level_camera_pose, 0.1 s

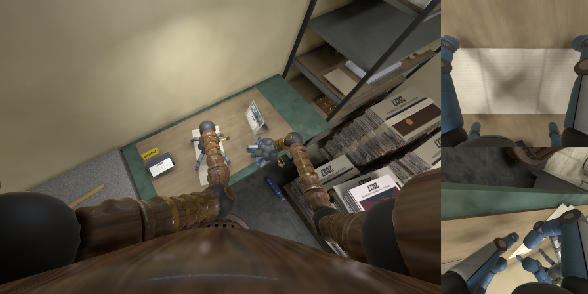R 194 1042 447, -59 81 6, -80 -59 9, 14, tips 0 1 179, 34 0 132, 0 34 132, -34 0 132. L -66 1067 478, 0 100 0, 84 0 -55, 195, tips 0 137 159, 136 0 162, 0 -136 162, -136 0 162. Camera 1100, 0 90 43, 100 0 0
R548760362441581506420441509014t500500500i500500500m500500500r500500500 L483767369500600500584500445195t500500500i500500500m500500500r500500500

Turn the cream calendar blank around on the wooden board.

R548761362441581506420441508014 L483772369500600500584500445195t500500499i502500499m500499499r498500499
